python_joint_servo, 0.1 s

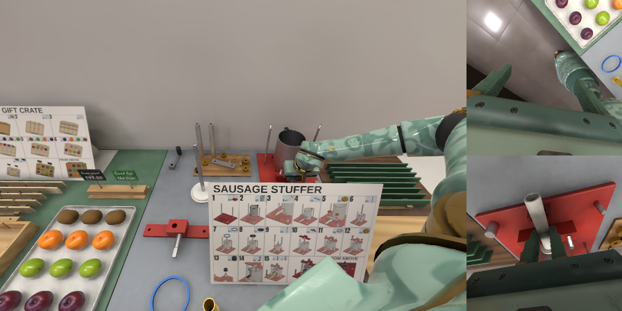R joints 78 77 -112 105 -146 57 -117, 408 -474 58, 30 -19 -94, 49 87 -2, 19. L joints 135 96 -110 124 152 -139 83, 301 443 342, 1 0 -100, 0 -100 0, 110. Torso joints 404. Base. Camera 116 -41 625, 63 -36 -69, -49 -87 0
right.servo_j([1.355, 1.335, -1.950, 1.824, -2.550, 1.003, -2.040])
right.gripper.move(0.019)
left.servo_j([2.358, 1.670, -1.928, 2.161, 2.648, -2.428, 1.457])
left.gripper.move(0.110)
torso.move(0.404)
base.move(0.000, 0.000, 0.000)

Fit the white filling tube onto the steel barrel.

right.servo_j([1.339, 1.326, -1.951, 1.812, -2.557, 0.988, -2.023])
right.gripper.move(0.000)
